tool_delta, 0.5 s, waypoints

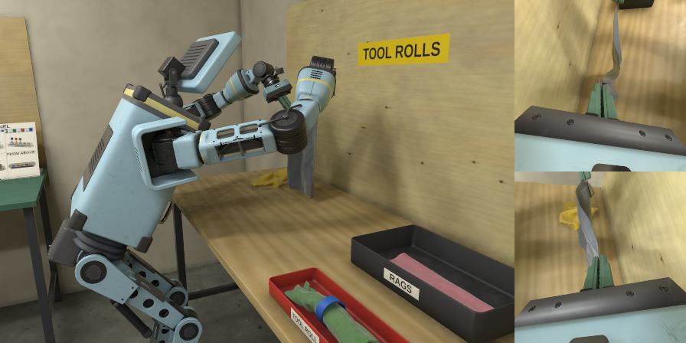R 206 150 1481, 1 73 68, 86 -35 36, 2. L 128 155 1675, 49 74 -47, -87 34 -36, 2. Base. Camera 501, -1 24 97, 100 2 0

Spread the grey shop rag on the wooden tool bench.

R500500500500500500501 L500500500500500500501 B500500500
